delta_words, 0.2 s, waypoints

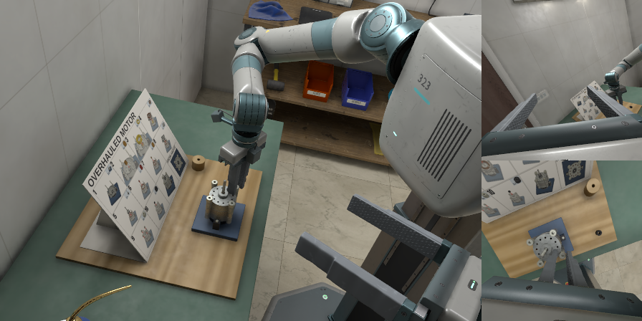R 96 835 792, -1 100 0, 65 0 76, 22. L 167 392 324, -76 7 65, 64 27 72, 128. Base. Camera 1783, 9 68 73, 99 -13 0

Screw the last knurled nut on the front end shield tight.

R right 1 away 1 ccw 63 L right 0 tipaway 0 B500500500
